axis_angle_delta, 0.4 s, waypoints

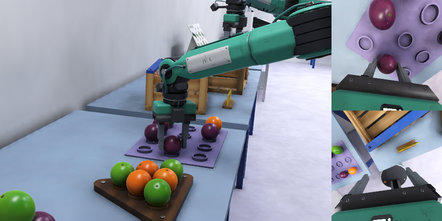R 576 52 265, 0 0 -100, 0 -100 0, 110. L 540 568 37, 0 -1 -100, -72 -69 0, 55. Camera 70 1473 415, 46 -85 -27, -87 -49 4

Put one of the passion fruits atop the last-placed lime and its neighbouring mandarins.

right position: 0.0 0.0 0.0; rotation: 0.71 -0.70 -0.11 0.1
left position: 0.0 0.1 1.6; rotation: -0.59 0.72 0.35 0.2; gripper: 5.2
